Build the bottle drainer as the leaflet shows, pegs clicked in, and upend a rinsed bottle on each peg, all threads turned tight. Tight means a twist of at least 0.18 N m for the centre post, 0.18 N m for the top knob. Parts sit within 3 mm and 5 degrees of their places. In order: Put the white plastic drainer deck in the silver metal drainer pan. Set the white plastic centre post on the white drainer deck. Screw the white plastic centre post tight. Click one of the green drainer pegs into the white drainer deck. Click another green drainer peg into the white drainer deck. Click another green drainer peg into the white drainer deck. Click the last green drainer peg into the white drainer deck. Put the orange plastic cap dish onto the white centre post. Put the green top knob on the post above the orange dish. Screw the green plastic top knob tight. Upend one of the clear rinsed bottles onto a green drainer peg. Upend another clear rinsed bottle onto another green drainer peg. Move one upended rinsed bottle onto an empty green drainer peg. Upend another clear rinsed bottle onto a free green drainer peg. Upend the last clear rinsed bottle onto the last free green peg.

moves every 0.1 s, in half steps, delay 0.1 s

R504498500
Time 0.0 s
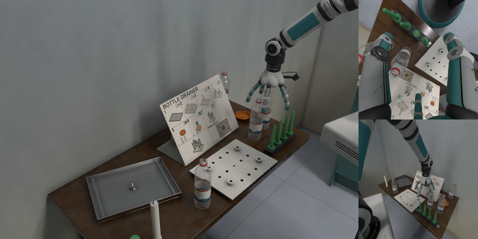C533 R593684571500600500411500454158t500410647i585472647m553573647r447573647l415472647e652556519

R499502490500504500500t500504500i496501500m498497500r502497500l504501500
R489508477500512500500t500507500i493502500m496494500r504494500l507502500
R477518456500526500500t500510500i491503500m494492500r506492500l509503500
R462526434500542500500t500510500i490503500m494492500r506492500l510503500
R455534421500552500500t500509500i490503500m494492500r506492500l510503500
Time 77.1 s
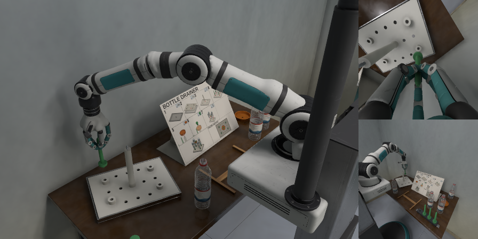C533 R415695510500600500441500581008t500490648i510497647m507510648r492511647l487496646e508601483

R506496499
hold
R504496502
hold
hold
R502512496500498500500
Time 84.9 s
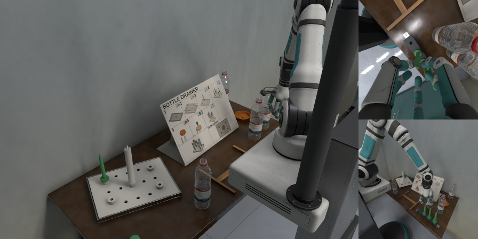C533 R610702571499600500570501572031t500476646i523492647m514519646r486519647l478493647e596562506

hold
R500498498
hold
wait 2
R498498498
R496500498
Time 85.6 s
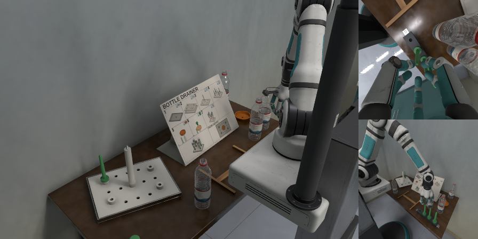C533 R612702572500600500570500572031t500476646i523492647m514519646r486519647l478493647e597562507

hold
hold
hold
R502514496
R501532494
R502552496
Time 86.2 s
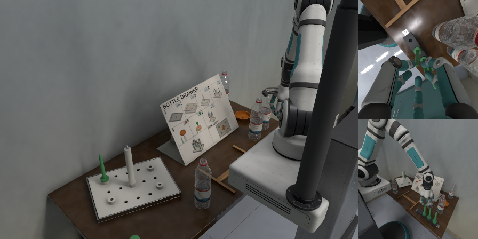C533 R611704571500600500570500572031t500476646i523492647m514519646r486519647l478493647e597563508

R500562498
R500554498
R500540498
R500520496
hold
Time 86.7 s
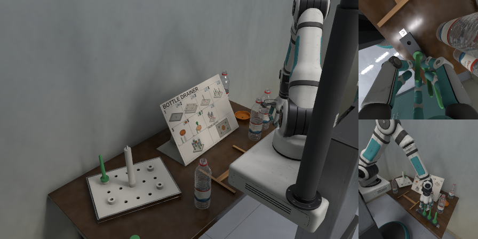C533 R611718571500600500570500572031t500476646i523492647m514519646r486519647l478493647e599570517

hold
R500498498t500501500i498501500m499499500r501499500l503501499
Rt500505500i495502500m498497500r503496500l506502499
Rl505502500
Rt500505500i495502500m497496500r503496500l505501500
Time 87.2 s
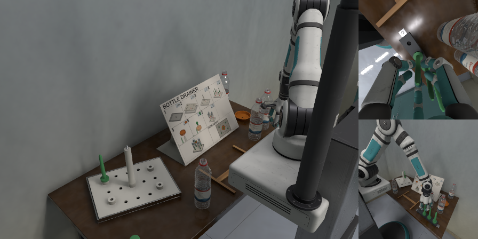C533 R611718571500600500570500572029t500477646i521493647m513518646r487518647l480493646e599570517

Rt500505500i495502500m497496500r503496500l505501500
Rt500505500i495502500m497496500r503496500l505502500
Rt500505500i495502500m497496500r503495500l505502500
Rt500505500i494502500m497496500r503495500l505502500
Rt500505500i494502500m497496500r503495500l506502500
